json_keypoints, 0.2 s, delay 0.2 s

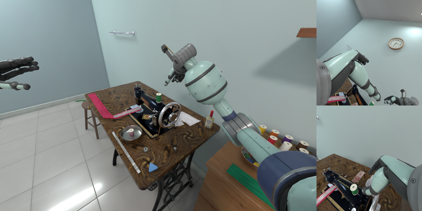R 673 -317 1221, 48 27 -84, 49 -87 0, 29, tips 15 16 124, 15 77 125, 6 43 74, -10 40 66. L 600 185 1343, 6 -100 2, -92 -6 -39, 96, tips 15 12 123, 21 -106 124, 4 -106 125, -13 -107 122. Camera 134 -33 1451, 79 -32 -52, -37 -93 1
{"right": {"points": [615.2, -348.8, 1321.4, 660.8, -295.5, 1221.0, 684.8, -338.4, 1221.1], "thumb": [15.5, 16.2, 124.4], "index": [15.1, 77.5, 125.5], "middle": [6.2, 43.3, 73.9], "ring": [-10.1, 40.4, 66.2]}, "left": {"points": [592.2, 304.5, 1340.1, 546.2, 181.0, 1320.3, 652.9, 188.5, 1365.0], "thumb": [15.0, 11.9, 123.1], "index": [21.1, -105.6, 124.2], "middle": [4.0, -106.2, 125.3], "ring": [-12.6, -106.9, 121.5]}}

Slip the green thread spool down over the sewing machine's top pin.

{"done": true}
